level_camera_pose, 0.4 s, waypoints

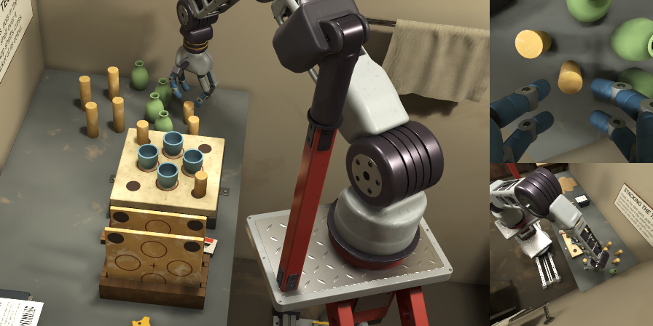R -22 1211 1451, -1 100 0, -88 0 47, 38, tips 19 -27 147, 18 27 146, -18 27 147, -18 -27 146. Base. Camera 2054, 7 70 71, 100 -9 0
R495803613499600500412500547038t500500500i500500500m500500500r500500500 B500500500

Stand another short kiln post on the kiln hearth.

R495806613500600500412500547038t500500499i500499500m500499500r500501500
